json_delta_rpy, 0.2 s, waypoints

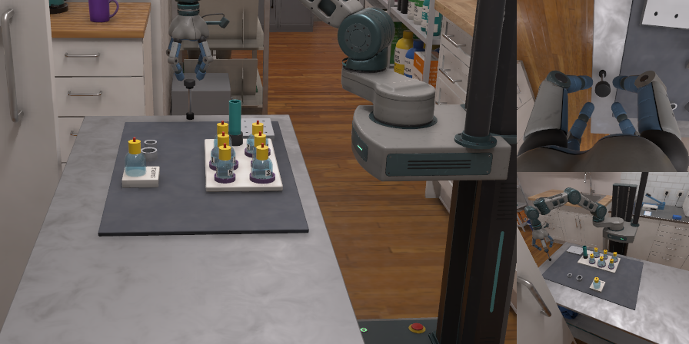R 557 -414 136, 0 1 -100, 65 76 0, 54, tips 0 -36 157, 36 0 157, 0 36 158, -37 0 158. Camera 539 1809 743, -7 -92 -38, -100 7 2

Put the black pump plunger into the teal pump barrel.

{"arm": {"position": {"x": 0.9, "y": -0.4, "z": 0.0}, "rotation": {"roll": -0.4, "pitch": -0.3, "yaw": 0.0}, "grip": 0.34, "thumb": {"thumb_x": 0.0, "thumb_y": -0.3, "thumb_z": 0.0}, "index": {"index_x": 0.1, "index_y": 0.0, "index_z": -0.1}, "middle": {"middle_x": 0.0, "middle_y": 0.1, "middle_z": -0.1}, "ring": {"ring_x": -0.1, "ring_y": 0.0, "ring_z": -0.1}}}
